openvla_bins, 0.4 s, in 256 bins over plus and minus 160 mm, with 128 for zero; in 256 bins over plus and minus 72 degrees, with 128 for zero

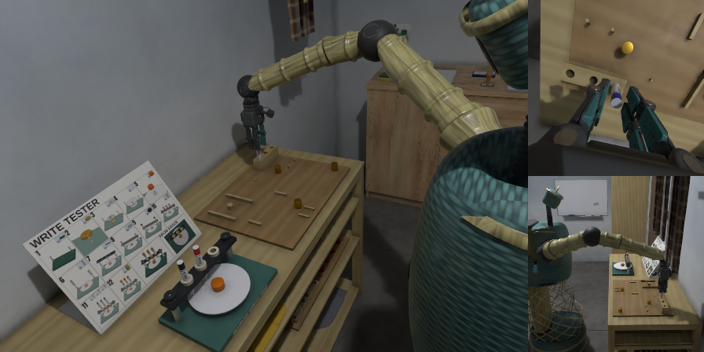R -27 -133 1476, 13 84 52, -51 50 -69, 31. Base. Camera 794, -13 -84 -53

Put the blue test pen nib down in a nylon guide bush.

128 130 129 128 128 128 70 128 128 128
